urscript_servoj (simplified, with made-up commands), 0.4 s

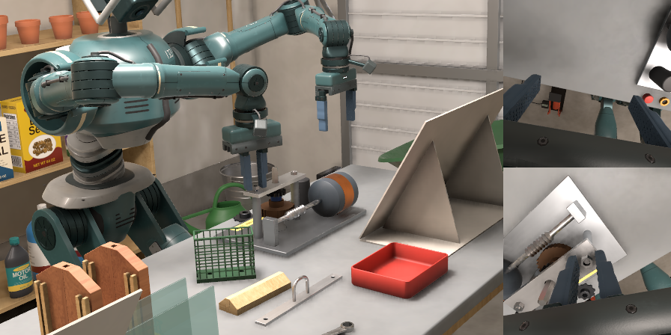R joints 104 25 -103 94 -78 82 -87, 468 -75 131, 1 1 -100, -44 -90 -1, 21. L joints 129 65 -125 111 105 -86 41, 410 321 170, 0 0 -100, 0 -100 0, 110. Torso joints 312. Base. Camera 1488 -1330 625, -61 74 -27, 78 62 -6
right: servoj([1.8228, 0.4372, -1.8011, 1.6446, -1.3527, 1.4263, -1.5246])
right: rq_move(206)
left: servoj([2.2593, 1.1288, -2.1757, 1.9376, 1.8406, -1.5045, 0.7137])
left: rq_move(0)
set_torso([0.312])
set_base([0.000, 0.000, 0.0000])

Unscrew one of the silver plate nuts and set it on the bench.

right: servoj([1.8751, 0.4195, -1.8714, 1.6397, -1.3027, 1.3797, -0.6251])
